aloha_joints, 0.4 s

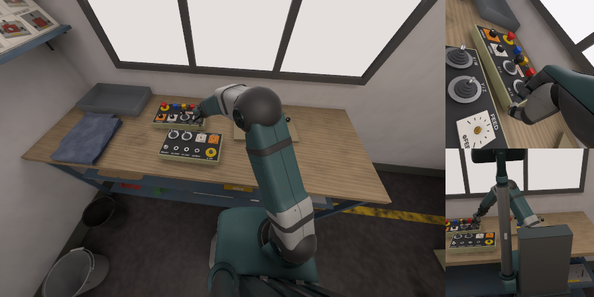R joints -33 38 93 9 0, 602 368 129, 5 3 -100, 84 54 5, 1, tips 15 34 124, 16 56 125, 7 44 63. Torso joints 607. Base. Camera 11 179 747, 57 5 -82, 9 -100 0
[-0.573, 0.663, 1.624, 0.156, -0.004, 0.01, 0.015, 0.034, 0.124, 0.016, 0.056, 0.125, 0.007, 0.044, 0.063, 0.607, 0.000, 0.000, 0.000]

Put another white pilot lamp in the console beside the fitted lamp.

[-0.753, 0.593, 1.678, 0.204, 0.000, 0.00, 0.016, 0.045, 0.121, 0.018, 0.045, 0.121, 0.007, 0.044, 0.063, 0.607, 0.000, 0.000, 0.000]
